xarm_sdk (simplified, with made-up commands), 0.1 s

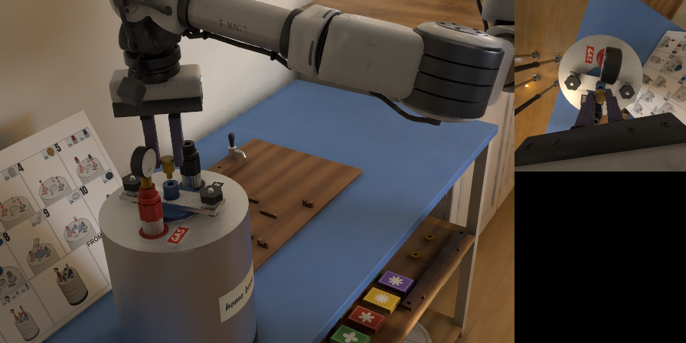R 656 335 342, -1 0 -100, 89 45 -1, 19. Base. Camera 215 1001 776, 36 -78 -51, -92 -39 -5
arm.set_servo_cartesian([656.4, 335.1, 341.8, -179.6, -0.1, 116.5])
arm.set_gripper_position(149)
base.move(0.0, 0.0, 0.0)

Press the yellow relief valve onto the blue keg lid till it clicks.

arm.set_servo_cartesian([656.9, 334.8, 340.8, -179.6, 0.0, 116.5])
arm.set_gripper_position(0)
base.move(-0.2, 0.1, 0.0)
